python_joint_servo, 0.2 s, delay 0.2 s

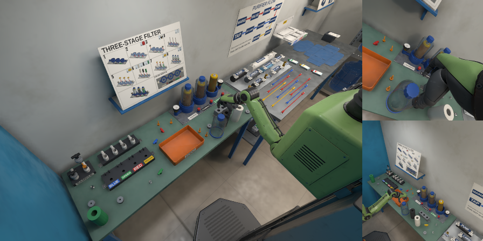R joints 8 -3 110 -81 -4, 512 -136 233, 0 0 -100, 100 6 0, 42, tips 15 8 124, 15 85 125, 6 44 74, -10 40 66. Torso joints 936. Base. Camera 28 478 1010, 53 -36 -77, -52 -85 3
arm.servo_j([0.132, -0.045, 1.928, -1.414, -0.069])
arm.gripper.move(0.042)
arm.move_thumb(0.015, 0.008, 0.124)
arm.move_index(0.015, 0.085, 0.125)
arm.move_middle(0.006, 0.044, 0.074)
arm.move_ring(-0.010, 0.040, 0.066)
torso.move(0.936)
base.move(0.000, 0.000, 0.000)

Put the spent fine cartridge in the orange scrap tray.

arm.gripper.move(0.070)
arm.move_thumb(0.015, -0.007, 0.124)
arm.move_index(0.021, 0.101, 0.125)
arm.move_middle(0.005, 0.072, 0.116)
